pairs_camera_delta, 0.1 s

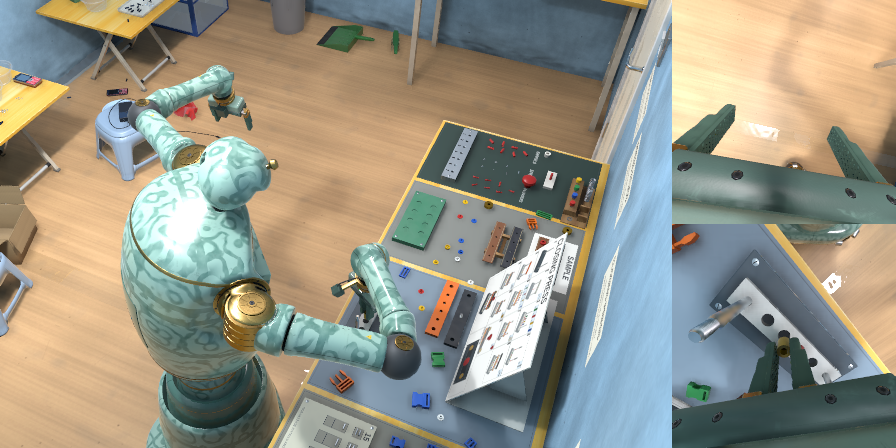R 81 228 1720, 0 68 73, -58 -59 55, 15. L -342 -341 2212, 9 49 87, 93 28 -25, 110. Base. Camera 1479, 1 -68 -73

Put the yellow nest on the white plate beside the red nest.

R: position x=-1 y=+2 z=+2 grip=-15 | L: position x=+0 y=+0 z=+0 | base forward=+0 left=+0 turn_left=+0.0
